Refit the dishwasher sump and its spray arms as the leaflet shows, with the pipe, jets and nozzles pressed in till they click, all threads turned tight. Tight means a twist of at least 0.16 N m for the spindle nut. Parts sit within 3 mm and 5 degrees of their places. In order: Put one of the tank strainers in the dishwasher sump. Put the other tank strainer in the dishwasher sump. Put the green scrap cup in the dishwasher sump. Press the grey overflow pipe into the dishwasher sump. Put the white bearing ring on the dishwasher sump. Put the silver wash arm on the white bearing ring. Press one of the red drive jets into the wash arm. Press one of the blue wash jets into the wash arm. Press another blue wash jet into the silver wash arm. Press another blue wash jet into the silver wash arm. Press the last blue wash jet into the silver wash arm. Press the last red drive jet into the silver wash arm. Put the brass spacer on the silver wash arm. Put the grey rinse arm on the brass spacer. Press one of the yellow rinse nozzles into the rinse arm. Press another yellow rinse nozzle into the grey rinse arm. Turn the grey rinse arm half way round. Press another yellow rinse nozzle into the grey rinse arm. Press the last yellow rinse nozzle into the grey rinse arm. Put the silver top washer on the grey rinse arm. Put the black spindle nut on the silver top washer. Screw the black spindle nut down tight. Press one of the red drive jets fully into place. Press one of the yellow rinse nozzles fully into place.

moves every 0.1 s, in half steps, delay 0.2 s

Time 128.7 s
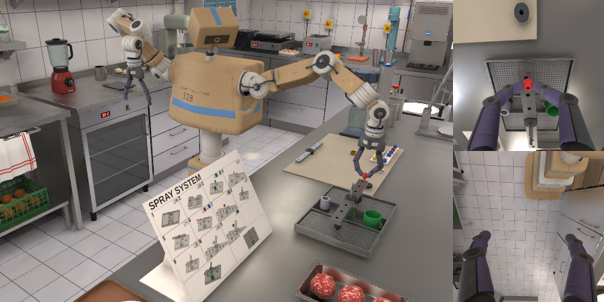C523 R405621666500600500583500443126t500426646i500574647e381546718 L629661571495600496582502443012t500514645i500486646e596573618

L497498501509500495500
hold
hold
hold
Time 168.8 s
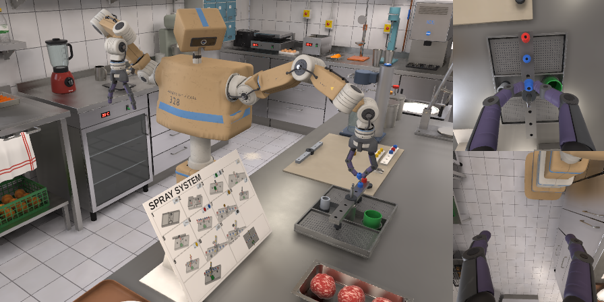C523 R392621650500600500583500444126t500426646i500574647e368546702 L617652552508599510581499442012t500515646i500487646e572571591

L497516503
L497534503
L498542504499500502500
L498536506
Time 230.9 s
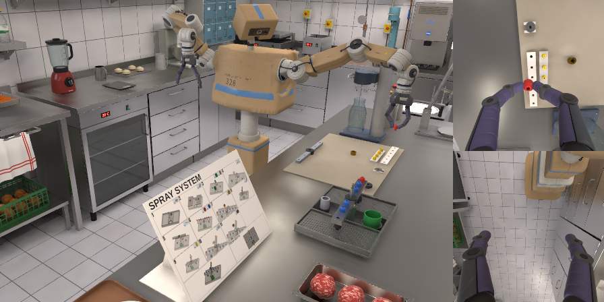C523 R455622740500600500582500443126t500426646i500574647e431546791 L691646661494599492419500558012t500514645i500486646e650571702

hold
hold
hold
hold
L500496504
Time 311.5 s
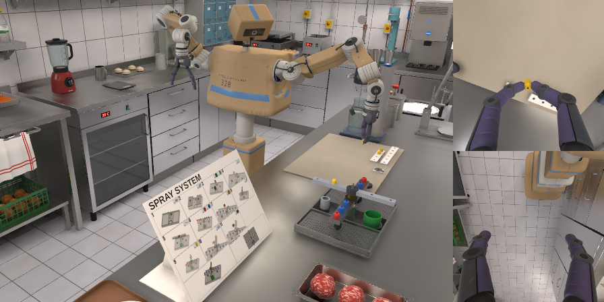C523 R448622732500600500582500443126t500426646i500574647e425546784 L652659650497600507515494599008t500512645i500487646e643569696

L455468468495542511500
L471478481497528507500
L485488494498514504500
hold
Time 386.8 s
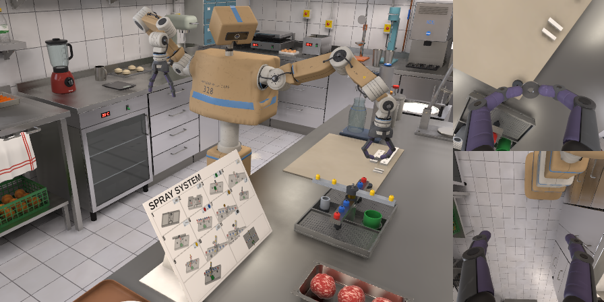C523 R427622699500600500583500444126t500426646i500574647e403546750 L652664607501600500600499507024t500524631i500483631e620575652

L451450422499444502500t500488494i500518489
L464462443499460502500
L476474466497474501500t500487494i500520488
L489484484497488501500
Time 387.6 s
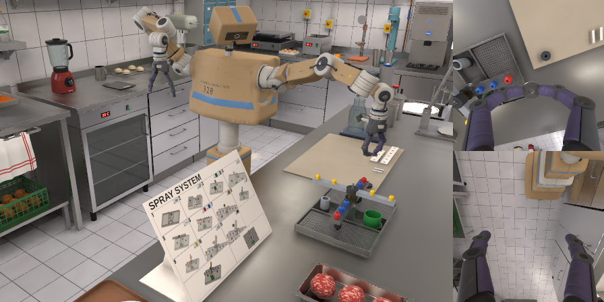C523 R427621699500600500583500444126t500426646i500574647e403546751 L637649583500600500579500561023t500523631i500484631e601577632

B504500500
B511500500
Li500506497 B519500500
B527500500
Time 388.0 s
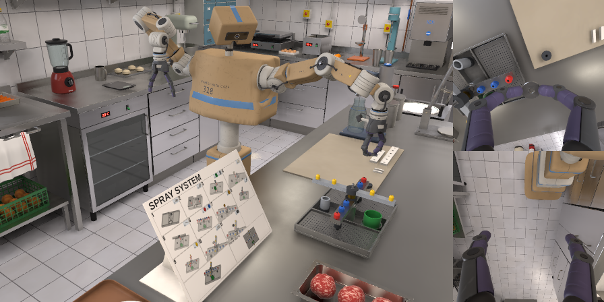C523 R426621698500600500583500444126t500426646i500574647e403546750 L637649583500600500580500560024t500524630i500483630e601577631

B534500500
B539500500
B542500500
B545500500
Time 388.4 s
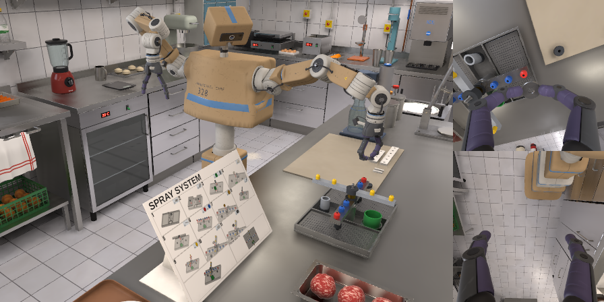C523 R419622688500600500583500444126t500426646i500574647e397546741 L630649572500600500580500560024t500524630i500483630e595577622

L500496504500498500500 B546500500
B545500499
B542500499
B537501500
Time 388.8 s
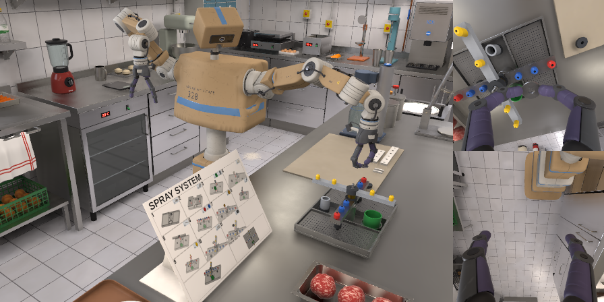C523 R408622672500600500583500444126t500426646i500574647e386546726 L619649556500600500579500561024t500524630i500483630e584577607

B532501500
B525500500
B518500500
B509500500
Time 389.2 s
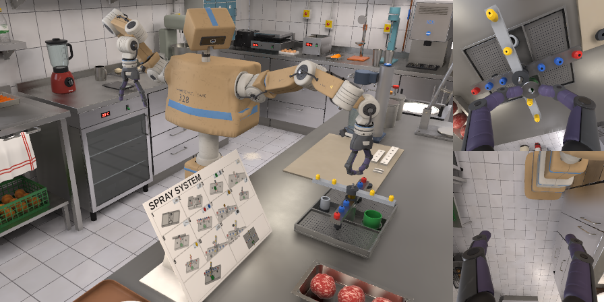C523 R400621660500600500583500444126t500426646i500574647e377546713 L611649544500600500579500561024t500524630i500483630e576577594

hold
hold
hold
L497498503
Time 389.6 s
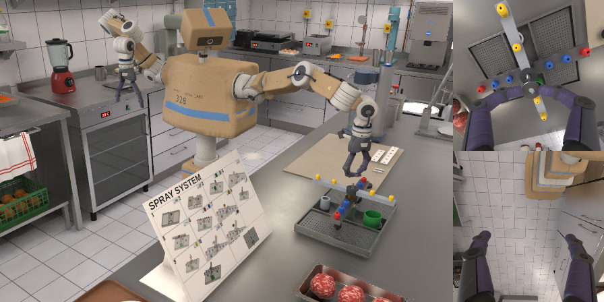C523 R398621657500600500583500444126t500426646i500574647e375546709 L609649541500600500579500561024t500524630i500483630e573577590

hold
hold
hold
L496508505
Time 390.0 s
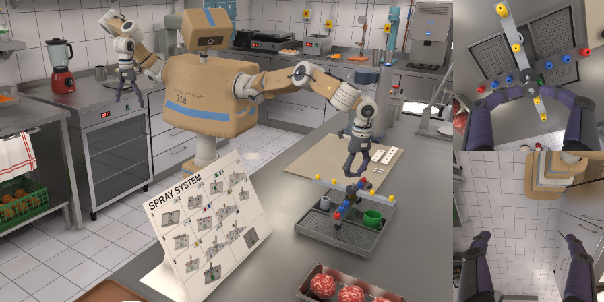C523 R398622657500600500583500444126t500426646i500574647e375546709 L609649541500600500579500561024t500524630i500483630e573577590

L493520506502500501500
L491526505504500502500
L491522505
L494510504
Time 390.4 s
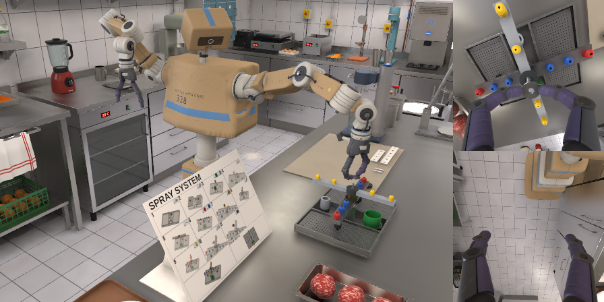C523 R398621657500600500583500444126t500426646i500574647e375546709 L608652541500600501579499561024t500524630i500483630e573578590

L498500506499502502500
hold
L500496504500500500500
L498496504
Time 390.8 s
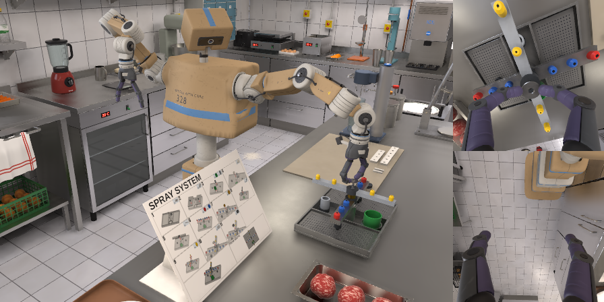C523 R398622657500600500583500444126t500426646i500574647e375546709 L607655541499600502580500560024t500524630i500483630e574579589

hold
hold
hold
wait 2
L497496503
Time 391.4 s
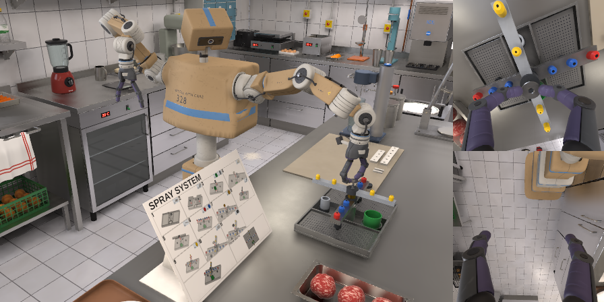C523 R398621657500600500583500444126t500426646i500574647e375546709 L607655541499600502580499560024t500524630i500483630e574579589

hold
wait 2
L498502504
L498508504
L498510504
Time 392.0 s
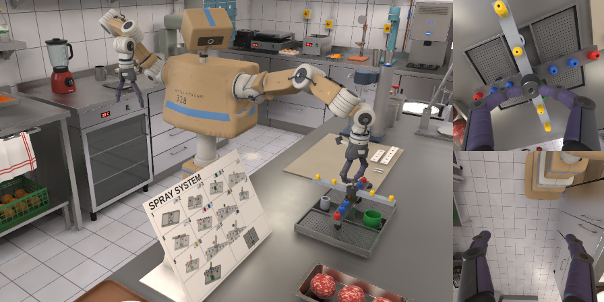C523 R398621657500600500583500444126t500426646i500574647e375546709 L607655541499600502580499560024t500524630i500483630e574579589

L498512504
L498512504
L498512504
L498510504i500505498
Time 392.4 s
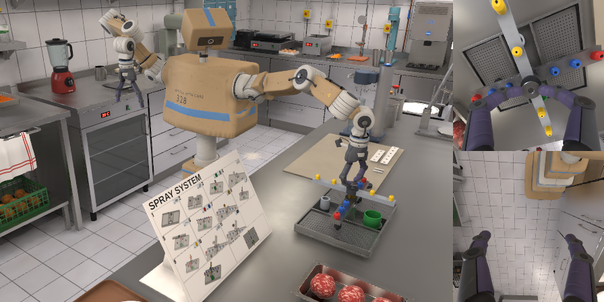C523 R398621657500600500583500444126t500426646i500574647e375546709 L607657541499600502580499561024t500524630i500484630e574580589

L498508504
L498504504
hold
hold
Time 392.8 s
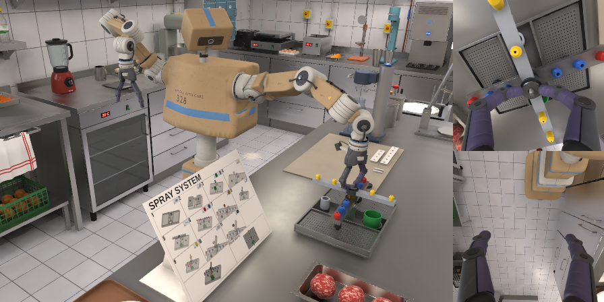C523 R398622657500600500583500444126t500426646i500574647e375546709 L607660541499600502580499560024t500524630i500484630e575582589

L498496506t500497499i500504499
L498494506t500499500i500501500
Lt500501500i500499500
Lt500503500i500497500
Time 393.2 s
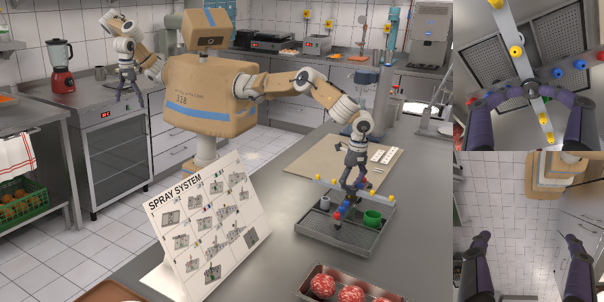C523 R398621657500600500583500444126t500426646i500574647e375546709 L607661541499600502580499560024t500524630i500484630e575582589

Lt500506500i500494499
L500492504t500510501i500488500
L500478504t500505500
L498464504t500500499
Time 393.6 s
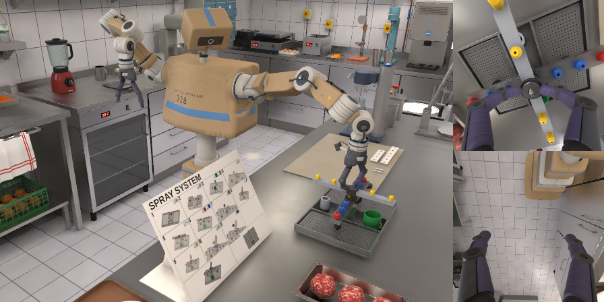C523 R398622657500600500583500444126t500426646i500574647e375546709 L607660541499600502580500560029t500527631i500481630e575581589

L498458504
L498462504
L498476506
hold
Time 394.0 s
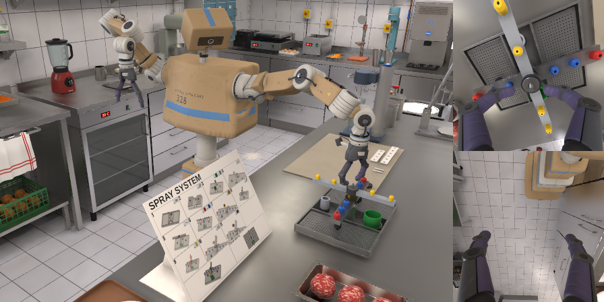C523 R398621657500600500583500444126t500426646i500574647e375546709 L607655541499600502580500560043t500530630i500471631e573579589

hold
hold
L500496504t500501502i500498502
Lt500509509i500489510
Lt500523516i500473516
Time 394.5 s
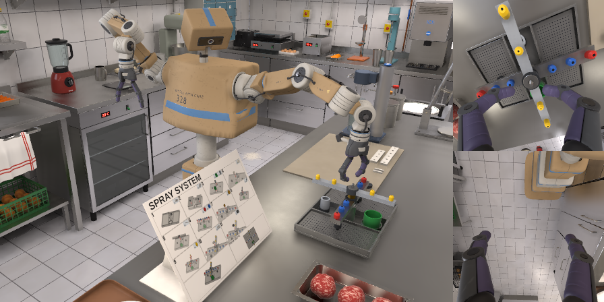C523 R398621657500600500583500444126t500426646i500574647e375546709 L607652541499600502580500560042t500530630i500471631e573578589

Lt500538514i500466514
Li500471507
Lt500520501i500481501
Lt500509499i500490499
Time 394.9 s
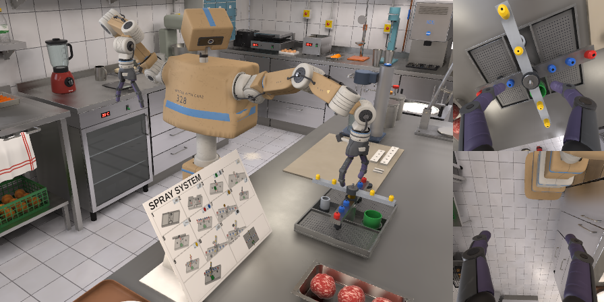C523 R398621657500600500583500444126t500426646i500574647e375546709 L607652541499600502580500560091t500553646i500446646e573578589

hold
Lt500502499
L502490512t500488500i500511500
L510478522500496500500
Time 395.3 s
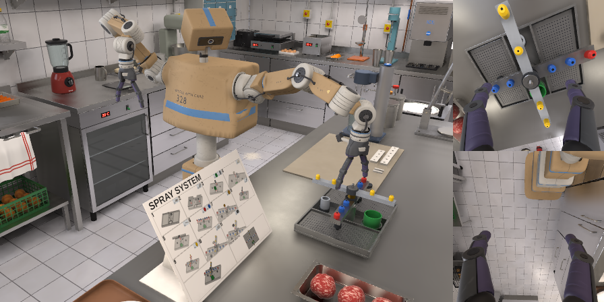C523 R398621657500600500583500444126t500426646i500574647e375546709 L607652541499600502580499560126t500574647i500427647e573578589

L524474545498492499500t500489499i500511499
L541482576498488499500t500493499i500510499
L557492601500486500500t500494500i500511500e563478572
L562496609500486500500t500495500i500512500e561478582
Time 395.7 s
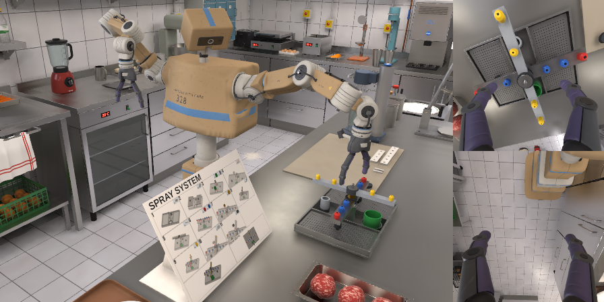C523 R398622657500600500583500444126t500426646i500574647e375546709 L610649545499600501578500563108t500562647i500438647e575576592

L562498614501484498500t500495500i500512500e554476588
L563498616501482498500t500493500i500512500e542480585
L567498618501482498500t500492500i500512500
L568500620501482498500t500492500i500512500
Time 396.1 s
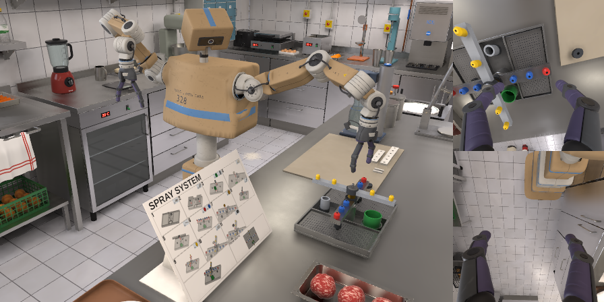C523 R399621657500600500583500444126t500426646i500574647e375546709 L623649566499600500571501571088t500555646i500451647e589571610

L565514613501482498500t500492500i500511500
L553550594501486498500t500492500i500505500
L540582569503490499500t500492500i500504500
L521598537503494499500t500489500
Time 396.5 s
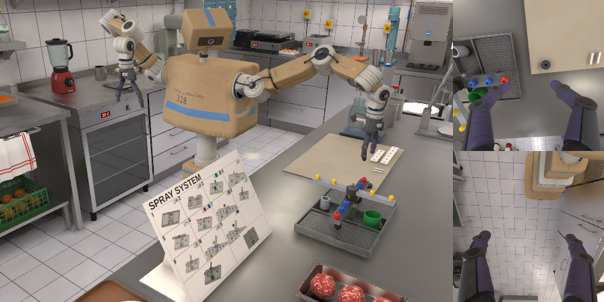C523 R398621657500600500583500444126t500426646i500574647e375546709 L637650590499600499561501579064t500545646i500465647e596570627

L507592514t500496499i500509498
L500568504t500498500i500501500
L499538502t500494499i500507499
L497516503t500484497i500518495
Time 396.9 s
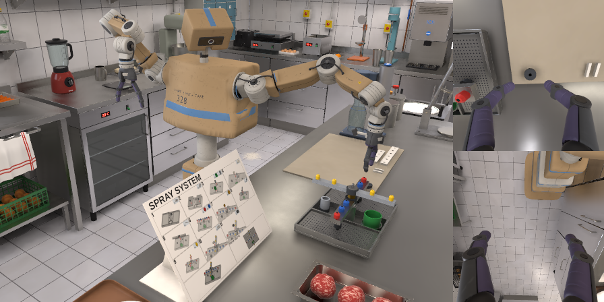C523 R399621657500600500583500444126t500426646i500574647e375546709 L643670599499600500557500582049t500535646i500470646e602581632

L497502501498500499500t500499500i500499500
L501496503t500503501i500493502
hold
hold
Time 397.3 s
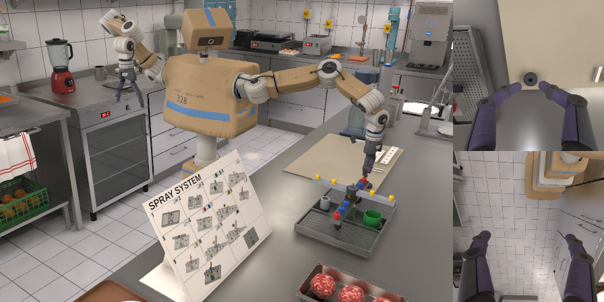C523 R398622657500600500583500444126t500426646i500574647e375546709 L643675599500600500557500582027t500525644i500482644e603584633

hold
Li500499500
hold
L501504503
L508520501
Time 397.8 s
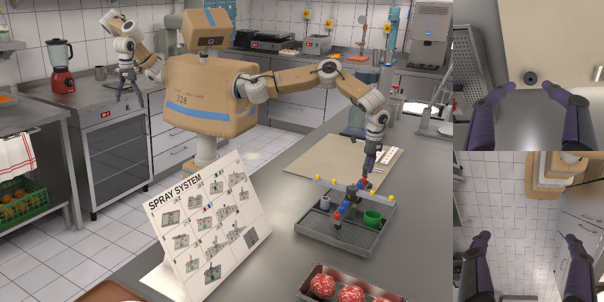C523 R398622657500600500583500444126t500426646i500574647e375546709 L643675599500600500557500582045t500531646i500470647e603584633

L513534501
L509540499
L504536502501500498500
L501528503
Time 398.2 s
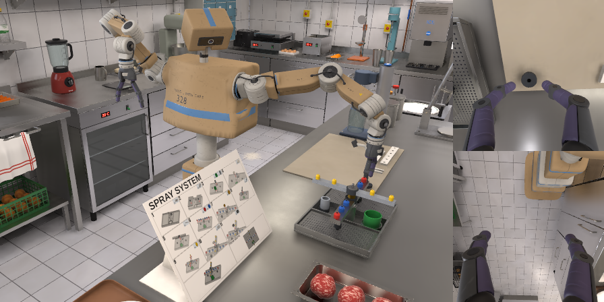C523 R398622657500600500583500444126t500426646i500574647e375546709 L645681599500600500557500582045t500531646i500470647e603587631

L498518504
hold
L498500504
hold
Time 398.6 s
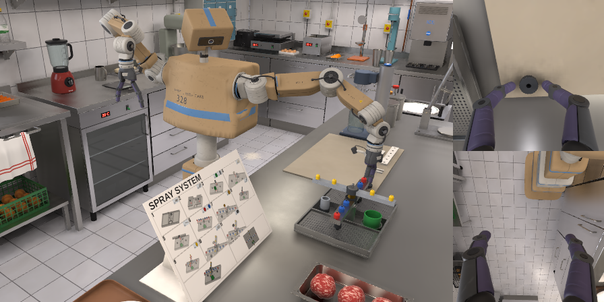C523 R398622657500600500583500444126t500426646i500574647e375546709 L645687599500600500557500582045t500531646i500470647e604591629

hold
L499496502
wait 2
L499500502t500496500i500504500
L499502502t500495500i500506500
Lt500495500
Lt500495500i500506500
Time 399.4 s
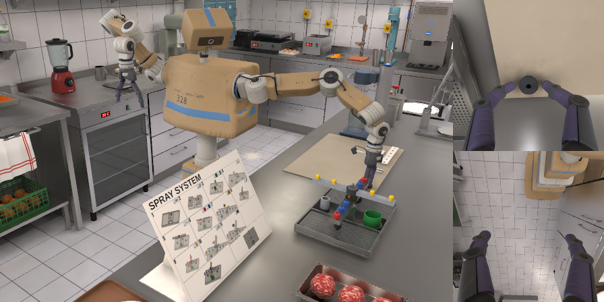C523 R398622657500600500583500444126t500426646i500574647e375546709 L645687599500600500557500582044t500531646i500470647e604592629

Lt500495500i500506500
Lt500495500i500506500
Lt500497499i500506498
Lt500491497i500515495
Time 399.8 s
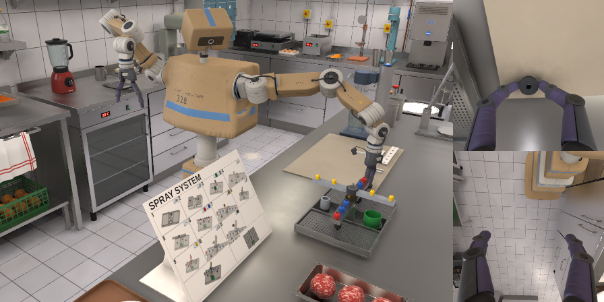C523 R398622657500600500583500444126t500426646i500574647e375546709 L645687598500600500557500582031t500524646i500477647e604592629

Lt500485494i500523490
L500494504t500483494i500524490
L498476504t500483494i500525490
L499452502
L499422502
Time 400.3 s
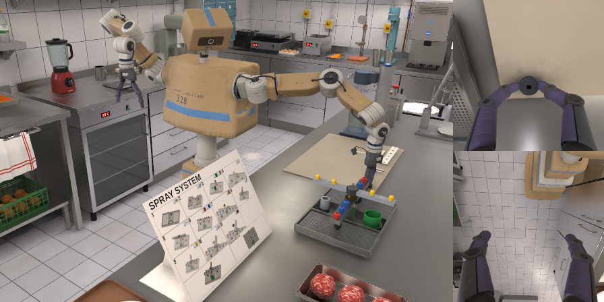C523 R398622657500600500583500444126t500426646i500574647e375546709 L645687598500600500557500582028t500523646i500479646e604592629

L498396504499500502500
L496378500
L491374492499494502500
L473390460500478500500
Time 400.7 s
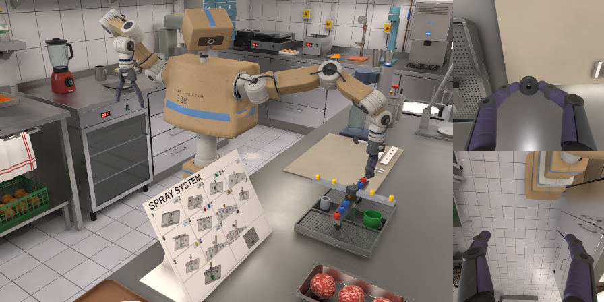C523 R398622657500600500583500444126t500426646i500574647e375546709 L645672598501600500557500582028t500523646i500479646e602583631

L452414429499462502500
L438450406501452503500e465476435
L430476394501444503500e463486428
L427492391499442502500e464500426
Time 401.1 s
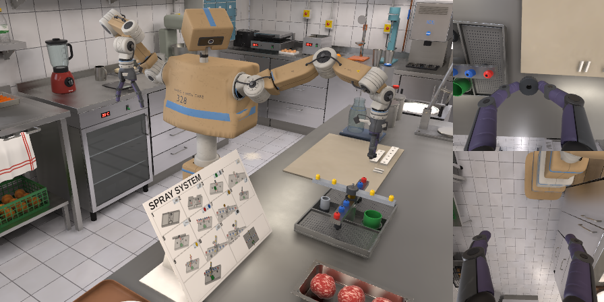C523 R398622657500600500583500444126t500426646i500574647e375546709 L640650590501600500545500590028t500523646i500479646e596571625

L426496388497440501500e460510420
L427498391497442501500
L429498391497442501500
L435502403497446501500
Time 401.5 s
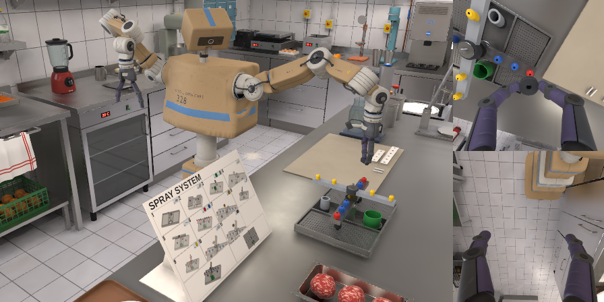C523 R398622657500600500583500444126t500426646i500574647e375546709 L625647567501600501505499600028t500523646i500479646e588570609

L442506412497452501500
L461512440497466501500
L477516466497480501500
L490510487
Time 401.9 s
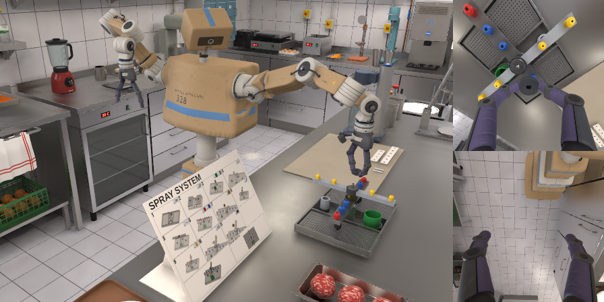C523 R398622657500600500583500444126t500426646i500574647e375546709 L611648546501600501467499594028t500523646i500479646e575576592

hold
hold
hold
hold
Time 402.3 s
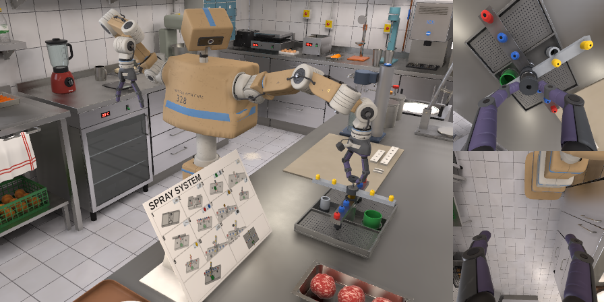C523 R399621657500600500583500444126t500426646i500574647e375546709 L608650541500600501459500591028t500523646i500479646e572579588

hold
hold
L500502504497498501500
L502506505
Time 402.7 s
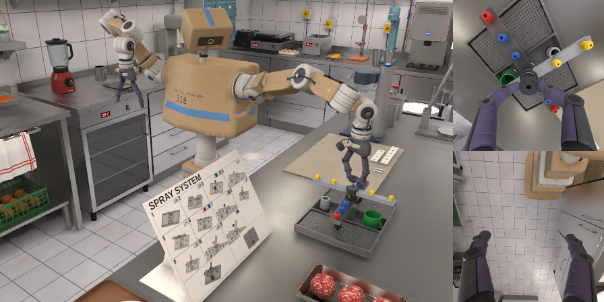C523 R398621657500600500583500444126t500426646i500574647e375546709 L608650540500600500459500591028t500523646i500479646e572579588

L502510505497500501500
L500510504
L498510506
L498508504
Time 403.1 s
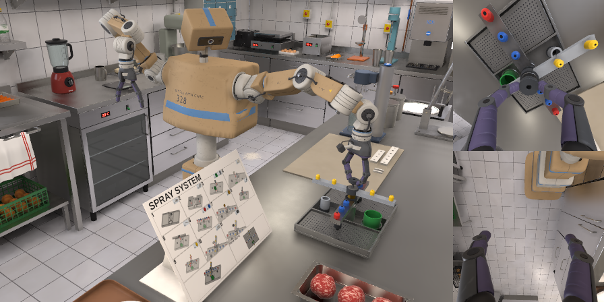C523 R398621657500600500583500444126t500426646i500574647e375546709 L609653541499600499459501591028t500523646i500479646e574579589

hold
L498498504
hold
hold
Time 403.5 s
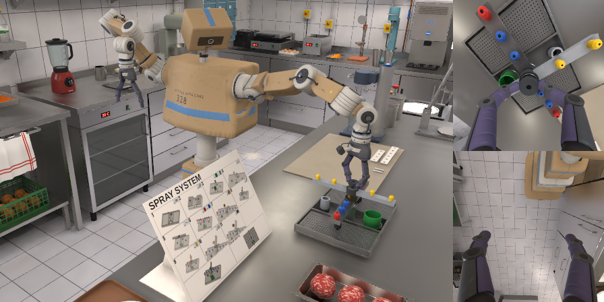C523 R398621657500600500583500444126t500426646i500574647e375546709 L609654541499600499459501591028t500523646i500479646e575580589

L498498504500500500500
L496496505503506499500
L496496505501544498500
L498498504500584500500
L498498506500606500500
L498498506500610500500
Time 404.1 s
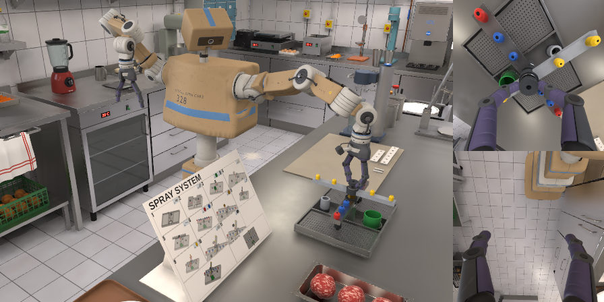C523 R399622657500600500583500444126t500426646i500574647e375546709 L609654541500600500469500595028t500523646i500479646e574580589

L498498504500610500500
L498498504500606500500
L498498506498606499500
L498498504497608501500
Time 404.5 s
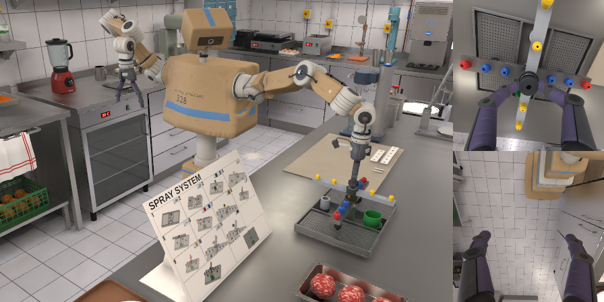C523 R398621657500600500583500444126t500426646i500574647e375546709 L609654541500600500546500589028t500523646i500479646e574576591

L498498504499608502500
L498498504500608500500
L498498504498606499500
L498498504498606499500
